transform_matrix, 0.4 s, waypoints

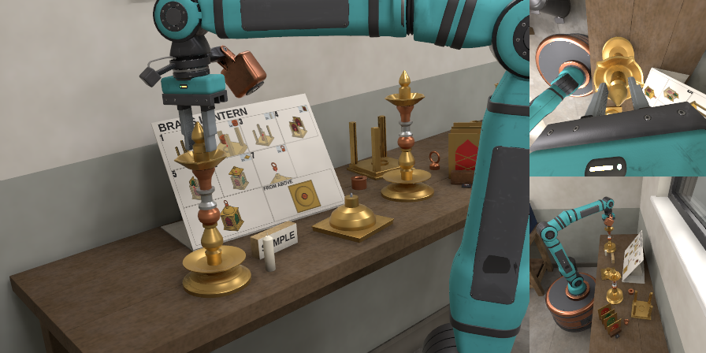R 361 330 273, 0 0 -100, 88 48 0, 37. Camera -636 690 516, 86 -42 -29, -46 -89 -9
matrix: -0.477 0.879 -0.001 0.361 0.879 0.477 -0.003 0.330 -0.002 -0.003 -1.000 0.273; gripper: 0.037

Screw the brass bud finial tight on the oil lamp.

matrix: -0.995 0.096 -0.005 0.361 0.096 0.995 0.002 0.330 0.005 0.001 -1.000 0.273
